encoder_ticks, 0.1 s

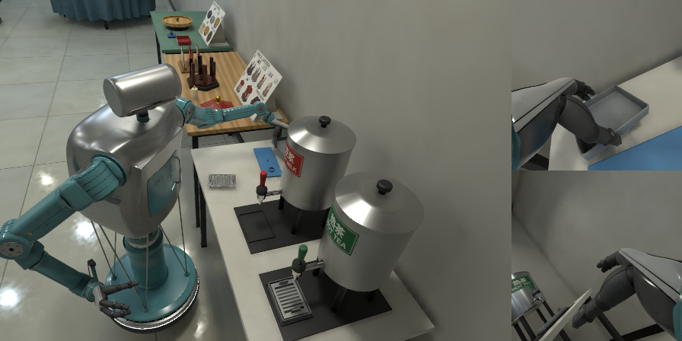R joints -45 32 -13 95 47 80 60, 220 -358 32, 90 41 13, 35 -88 32, 96, tips 15 -12 123, 21 106 124, 4 106 125. L joints 2 52 35 77 69 -57 6, 462 638 66, 31 -32 -90, -82 -57 -8, 95, tips 22 1 125, 21 -112 120, 1 -106 124. Torso joints 236. Base. Camera 705 -801 1036, -20 75 -63, 95 31 8
1534,2418,1905,3127,2584,2958,2730,96,15,-12,123,21,106,124,4,106,125,2071,2635,2445,2927,2837,1404,2116,95,22,1,125,21,-112,120,1,-106,124,236,0,0,2048

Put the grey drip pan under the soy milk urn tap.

1534,2418,1905,3126,2584,2957,2730,96,15,-12,123,21,106,124,4,106,125,2014,2593,2456,3074,2770,1396,2231,80,20,-24,125,21,-112,120,3,-81,124,236,0,0,2048
